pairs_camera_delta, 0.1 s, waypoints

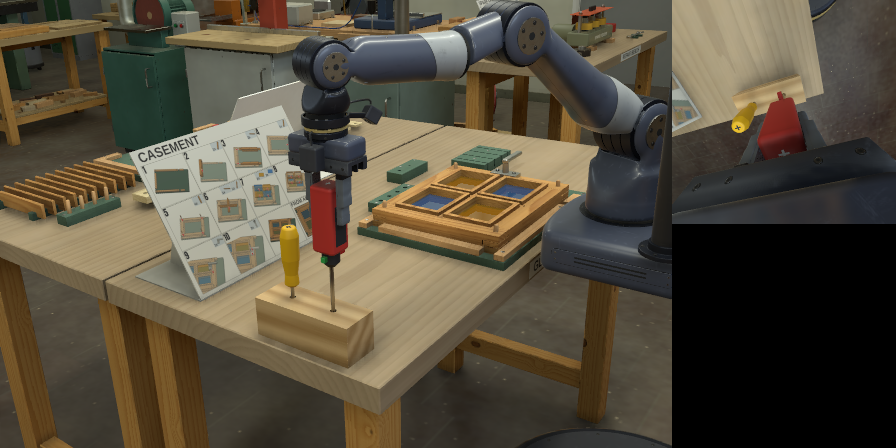R -10 -17 1125, 4 93 37, 79 20 -58, 42. Base. Camera 642, -4 -93 -38

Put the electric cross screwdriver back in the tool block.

position x=+2 y=+39 z=+16 grip=-10 | base forward=+0 left=+0 turn_left=+0.0
